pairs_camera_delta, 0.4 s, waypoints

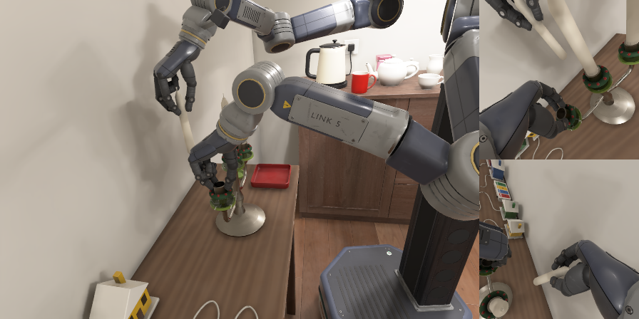R -132 -118 633, 10 87 48, -89 30 -35, 11, tips 15 32 125, 24 58 125, 6 58 126, -10 41 61, -21 40 55. L -41 49 586, 11 87 47, 88 13 -45, 21, tips 15 -30 124, 24 -65 125, 6 -65 125, -10 -40 62, -21 -39 56. Base. Camera 1288, -11 -87 -48

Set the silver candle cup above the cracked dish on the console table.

R: position x=-1 y=+0 z=+0 grip=-11 thumb thumb_x=+0 thumb_y=+4 thumb_z=-1 index index_x=-1 index_y=-2 index_z=+0 middle middle_x=+0 middle_y=-3 middle_z=-1 ring ring_x=+0 ring_y=+0 ring_z=+0 little little_x=+0 little_y=+0 little_z=+0 | L: position x=-1 y=-3 z=-1 rotation rx=-2.4 ry=-20.3 rz=-11.2 grip=-15 thumb thumb_x=+1 thumb_y=-11 thumb_z=-3 index index_x=-1 index_y=+5 index_z=-1 middle middle_x=+0 middle_y=+6 middle_z=-2 ring ring_x=+0 ring_y=+0 ring_z=-4 little little_x=+0 little_y=+0 little_z=-3 | base forward=+0 left=+0 turn_left=+0.0
